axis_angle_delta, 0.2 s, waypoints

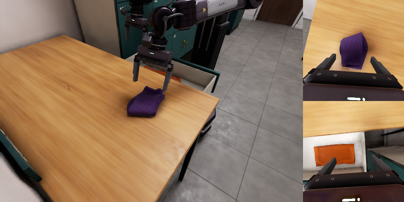R 390 -186 871, 17 2 -99, 15 -99 0, 110. L 616 166 886, 31 10 -94, 31 -95 0, 110. Base. Camera 941 499 1227, -52 -52 -68, -71 70 2

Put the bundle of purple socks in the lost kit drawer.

right position: 0.0 0.0 0.2; rotation: 0.75 -0.66 -0.01 0.5; gripper: 11.0
left position: 0.7 0.1 0.2; rotation: -0.02 -0.95 -0.31 0.5; gripper: 11.0
base: 0.0 0.0 0.0
